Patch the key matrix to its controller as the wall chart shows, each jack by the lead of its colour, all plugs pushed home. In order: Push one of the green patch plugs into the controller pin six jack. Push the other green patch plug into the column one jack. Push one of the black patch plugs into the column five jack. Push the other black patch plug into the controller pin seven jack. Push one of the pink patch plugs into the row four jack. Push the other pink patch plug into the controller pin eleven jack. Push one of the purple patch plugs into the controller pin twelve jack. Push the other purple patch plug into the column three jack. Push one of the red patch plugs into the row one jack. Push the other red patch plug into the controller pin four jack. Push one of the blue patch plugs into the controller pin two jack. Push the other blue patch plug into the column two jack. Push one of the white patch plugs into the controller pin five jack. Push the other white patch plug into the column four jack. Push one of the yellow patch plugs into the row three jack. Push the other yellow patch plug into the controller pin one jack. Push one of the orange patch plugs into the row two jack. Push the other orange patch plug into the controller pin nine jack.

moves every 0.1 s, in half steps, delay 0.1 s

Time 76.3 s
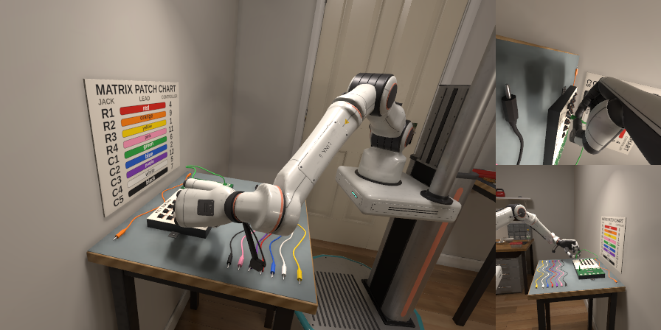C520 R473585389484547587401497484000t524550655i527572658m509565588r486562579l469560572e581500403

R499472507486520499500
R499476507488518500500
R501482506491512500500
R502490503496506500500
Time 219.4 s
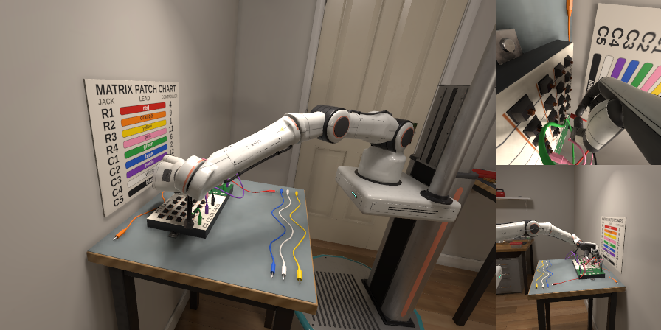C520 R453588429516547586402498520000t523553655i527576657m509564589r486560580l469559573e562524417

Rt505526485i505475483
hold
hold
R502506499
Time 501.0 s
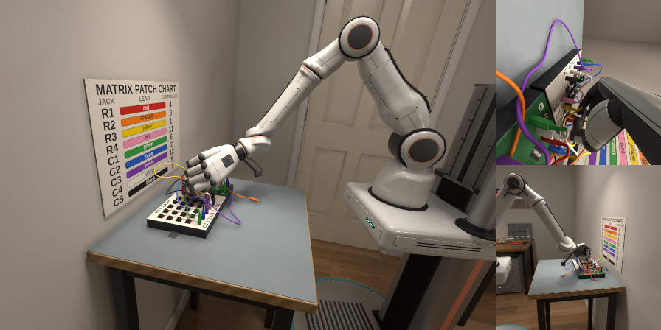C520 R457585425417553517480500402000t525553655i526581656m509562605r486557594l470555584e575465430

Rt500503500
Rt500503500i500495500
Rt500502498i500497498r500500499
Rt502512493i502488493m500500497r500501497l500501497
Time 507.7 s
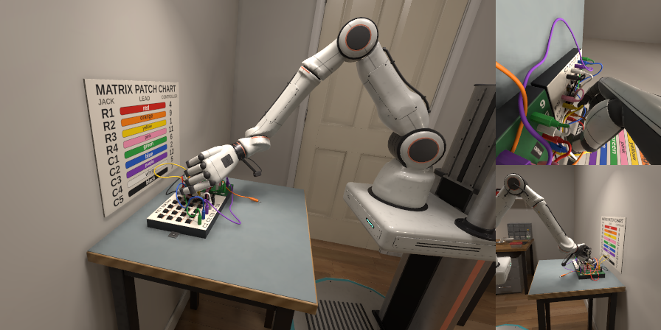C520 R457583426416552516481500402047t521519677i521614678m509562605r486558591l470555584e576464430

R513464499501500493500t501515498i502476486m500500497r500500499l500501498
R512474500501502481500t500501500i500501500m500500501r500499502l501500501
R506484503502502471500m500500501
R503488505504502466500i500511506
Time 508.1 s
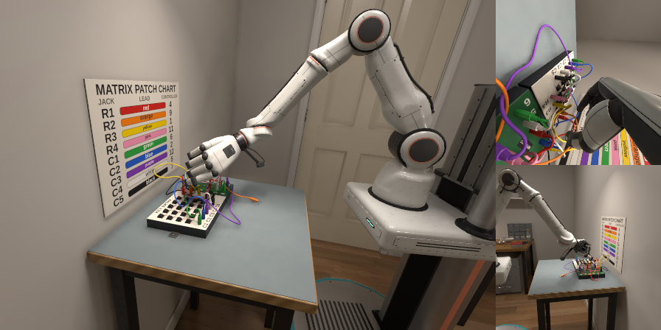C520 R460578426424563517481504402042t521522677i521609676m509561605r486557593l470555585e582460428

R506488506505504463500t500498500i500504501
R506490506505506463500
R505492504503506464500
R505492504503506464500
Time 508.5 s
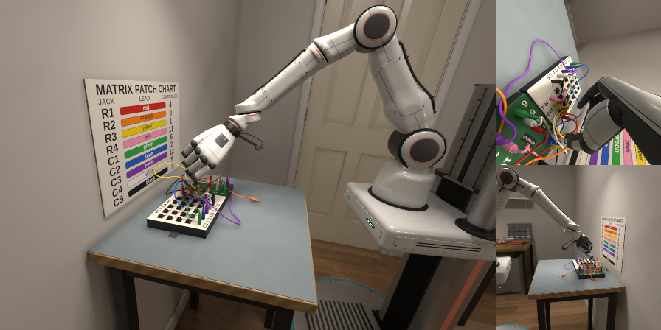C520 R461577427444580522480512403046t522520677i521613677m509562605r486557594l470555585e582460426

R507492505502508462500
R507492505504508461500
R506496506505508463500
R505496504503510464500
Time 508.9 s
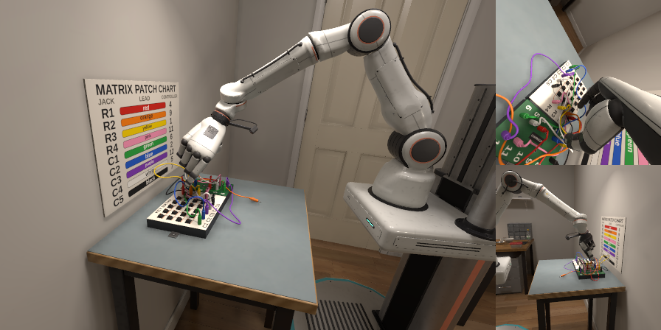C520 R463577429467591526479520404046t522520677i521613677m509562605r486557594l470555585e576464426

R505498504503512464500
R504512507500512468500
R503528510497512474500
R501534511495510480500
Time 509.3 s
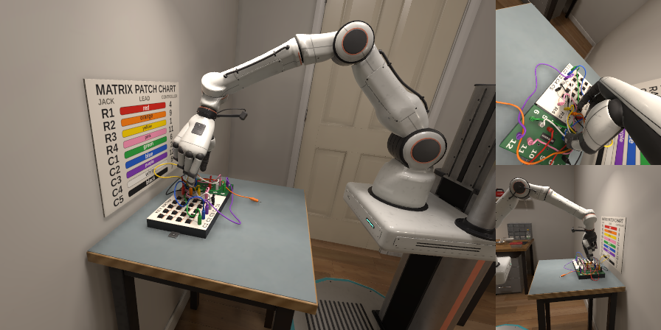C520 R465579430493596528477526406046t521520677i521613677m509562605r486557594l470555585e566473427

R501532511497508486500
R503526510498506492500
R504518511
R505510513
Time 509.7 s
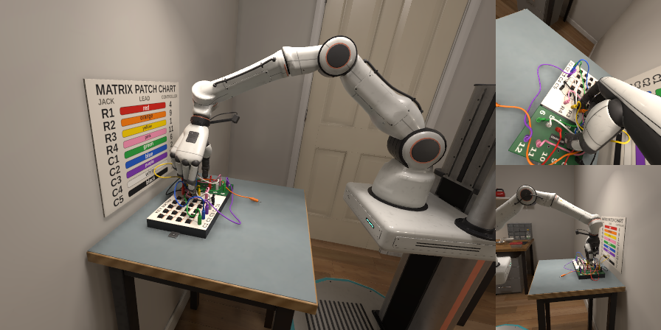C520 R466585433504596526475526407046t521520677i521613677m509562605r486557594l470555585e562479429

R505510513
R505510509i500498501
R503512505i500497501
R503512501i500496501
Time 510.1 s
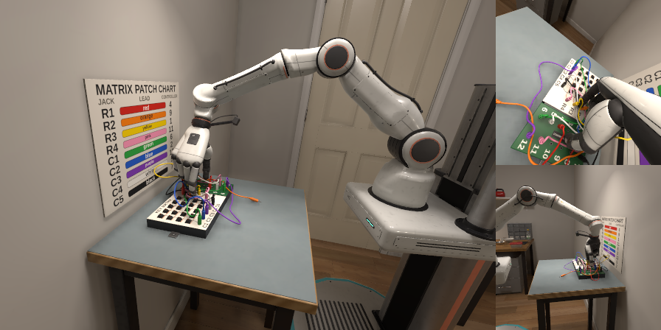C520 R466586434503597525474525407047t521520677i521615678m509561605r486557594l470555585e562479430

R503512496
R501512490i500497500m499501501
R501510486
R500510484
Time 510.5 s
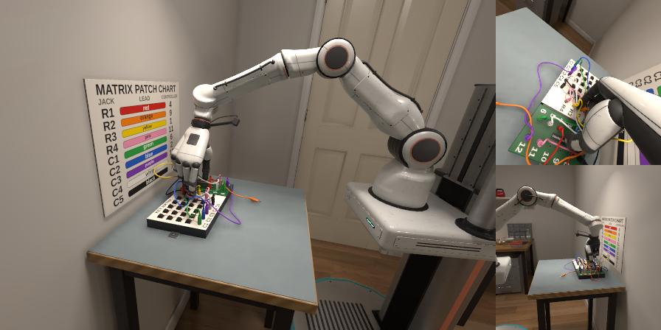C520 R466587432503597525474525406044t521520677i521609678m509562605r486557594l470555585e561479429

R499508482i500505500
R501504486i500508501
R502500492i499512501
R504492495i499514501
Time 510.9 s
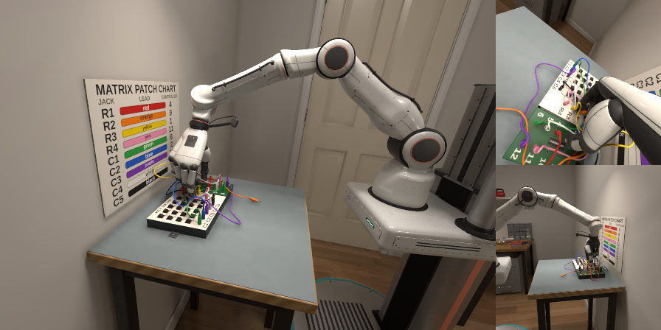C520 R465587430503597526474526407041t522520677i522604677m508562605r486557594l470555585e561479428

R503484496501498502500i499514501m501500501
R501474497503492510500i500511500m501500500
R502466499507486521500i500505500
R501464502509484525500i500497500
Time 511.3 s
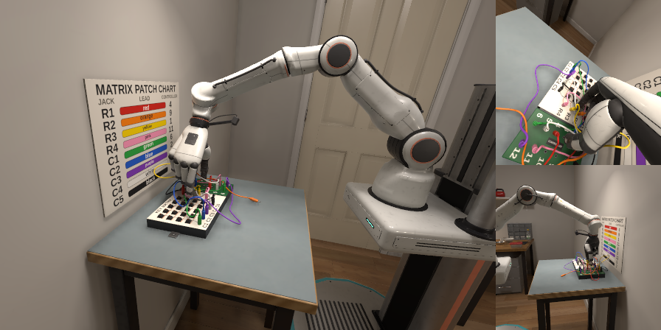C520 R465584430497596527477526406049t521520677i521619678m509562606r486557594l470555585e565474426

R501470502508486523500i500494500
R501484502503490514500i500494500
hold
R503498501500500500500
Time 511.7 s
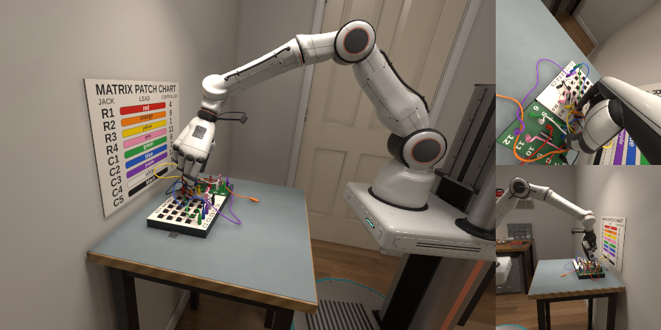C520 R464578430481593531482527406046t521520677i521613678m509562606r486557594l470555585e570469425

R502498499
Rt500500499i500498496
R502498499498498505500t500504493i500492486
R503498496497496515500t501510485i502489479
